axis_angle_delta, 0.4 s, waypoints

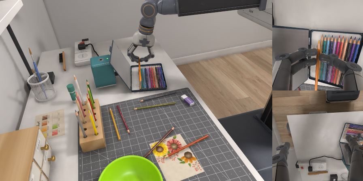R 561 -399 265, 0 0 -100, 0 100 0, 126, tips 0 -75 146, 12 74 147, -12 74 147. L 665 -176 66, 22 -13 -97, -95 18 -24, 2, tips 0 11 129, 12 -8 131, -12 -8 130. Camera 824 593 532, -13 -77 -63, -97 23 -8

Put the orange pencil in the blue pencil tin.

right position: 0.0 0.0 0.0
left position: 0.3 -0.4 -1.0; rotation: -0.80 -0.41 0.44 0.4; gripper: 0.0; thumb: 0.0 -0.5 -0.2; index: 0.0 0.5 -0.2; middle: 0.0 0.4 -0.2
